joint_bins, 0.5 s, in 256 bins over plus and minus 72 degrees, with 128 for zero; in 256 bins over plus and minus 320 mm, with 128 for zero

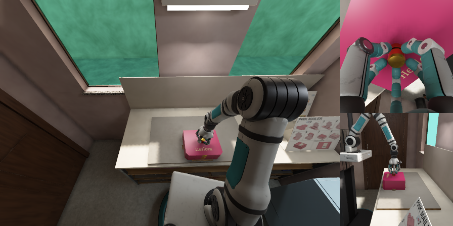R joints -5 27 127 0 27 -170, 469 38 146, 0 -1 -100, -100 8 0, 37, tips 0 -27 147, 25 -8 147, 15 21 147, -15 21 146, -25 -8 147. Torso joints 738. Base. Camera 19 202 921, 64 13 -76, 20 -98 0

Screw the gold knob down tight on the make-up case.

128 128 128 129 128 132 42 128 131 128 126 128 128 127 127 128 129 126 128 130 129 128 128 128 128 128
